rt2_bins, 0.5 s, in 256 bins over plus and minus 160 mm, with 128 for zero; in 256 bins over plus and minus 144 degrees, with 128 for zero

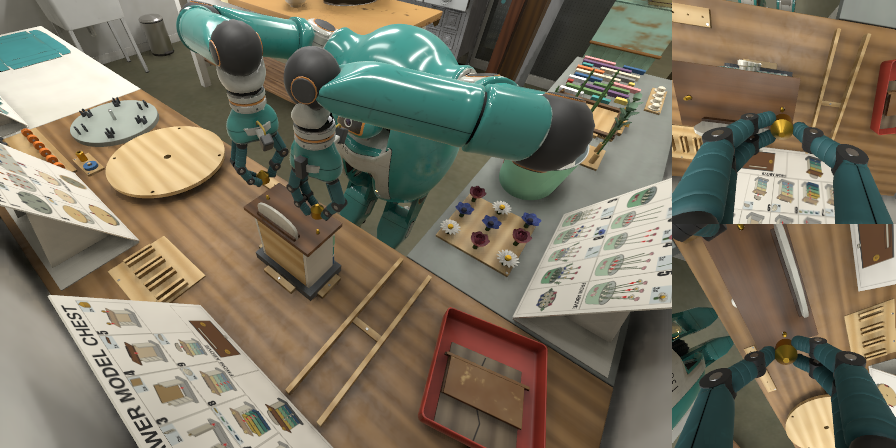R 451 -9 255, 0 1 -100, 95 -30 0, 16, tips 0 -17 145, 12 16 146, -12 17 146. L 450 141 256, 1 0 -100, -9 100 0, 17, tips 0 17 145, 12 -17 147, -12 -16 146. Base. Camera 728 418 668, -50 -42 -76, -66 75 1

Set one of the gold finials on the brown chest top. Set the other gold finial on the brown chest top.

0 126 127 99 128 128 128 251 128 128 128 128 128 128 128 128 128 128 128 99 128 128 128 252 128 128 128 128 128 128 128 128 128 128 128 128
